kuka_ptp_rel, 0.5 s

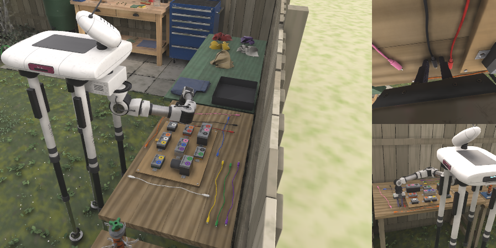R joints -14 79 -97 93 96 -80 -81, 424 459 816, -31 -4 -95, 11 -99 0, 26. Torso joints 670. Base. Camera 922 -1238 1984, -20 80 -57, 96 27 4

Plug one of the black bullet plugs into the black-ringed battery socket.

PTP_REL {A1 -0.17, A2 -0.05, A3 -0.13, A4 -0.22, A5 -0.10, A6 -0.06, A7 0.04}
GRIP(0.0)
